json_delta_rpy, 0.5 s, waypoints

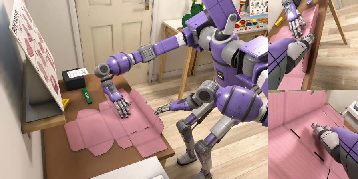R 610 -120 783, 2 5 -100, -24 97 4, 30, tips 55 104 75, 27 143 98, 4 155 100, -17 144 98. L 418 168 880, -5 8 -100, -56 82 9, 30, tips 56 -104 74, 27 -144 96, 4 -154 102, -18 -145 97. Base. Camera 892 691 1538, -35 -73 -59, -91 41 2

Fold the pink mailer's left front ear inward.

{"right": {"position": {"x": -1.2, "y": -7.2, "z": -18.8}, "rotation": {"roll": -6.6, "pitch": 0.0, "yaw": 0.0}, "grip": 0.16, "thumb": {"thumb_x": 0.4, "thumb_y": 0.4, "thumb_z": 0.1}, "index": {"index_x": 2.1, "index_y": -0.6, "index_z": 1.1}, "middle": {"middle_x": 0.2, "middle_y": -30.7, "middle_z": 23.7}, "ring": {"ring_x": 1.3, "ring_y": -2.8, "ring_z": 3.5}}, "left": {"position": {"x": -21.6, "y": 51.7, "z": -22.4}, "rotation": {"roll": -0.3, "pitch": 0.2, "yaw": -9.1}, "grip": 0.32, "thumb": {"thumb_x": 0.0, "thumb_y": 0.0, "thumb_z": 0.1}, "index": {"index_x": 0.1, "index_y": -1.4, "index_z": -1.3}, "middle": {"middle_x": 0.0, "middle_y": 0.0, "middle_z": -0.1}, "ring": {"ring_x": -0.1, "ring_y": 0.0, "ring_z": 0.0}}}
